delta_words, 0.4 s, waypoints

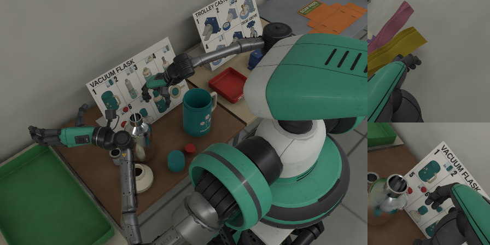R -109 870 790, 0 100 -1, -90 1 44, 64, tips 15 8 124, 24 86 125, 6 86 125, -10 40 67, -21 39 60. L -387 729 610, -66 2 75, 75 14 65, 96, tips 15 36 106, 21 -130 107, 4 -130 108, -13 -131 105, -30 -123 86. Base. Camera 1130, -1 78 62, 100 2 0

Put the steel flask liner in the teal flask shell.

R left 83 down 3 near 49 ccw 20 open 1t500500500i500499500m500501500r500500499l500500500 L right 0t499500499r500501500l499498497 B500500500
